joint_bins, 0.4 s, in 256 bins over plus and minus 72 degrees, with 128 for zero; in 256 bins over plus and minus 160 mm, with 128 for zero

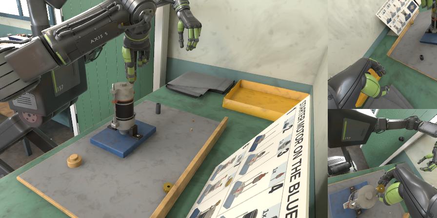R joints 114 38 -83 76 139 -98 -59, 433 -139 205, 0 0 -100, -39 92 0, 21, tips 15 30 125, 24 65 125, 6 67 125, -10 40 66, -21 39 59. L joints -41 138 62 77 129 -69 -10, 529 211 239, 0 0 -100, -76 65 0, 33, tips 15 -23 125, 24 -70 125, 6 -71 125, -10 -40 66, -22 -39 59. Torso joints 255. Base. Camera 678 -728 427, -21 87 -46, 96 26 5

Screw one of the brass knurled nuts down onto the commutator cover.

137 143 120 152 115 157 175 8 129 135 125 127 124 127 128 123 127 128 128 126 128 128 126 128 128 128 128 128 128 128 86 128 128 128 128 128 128 128 128 128 128 128 128 128 128 128 129 128 128 128
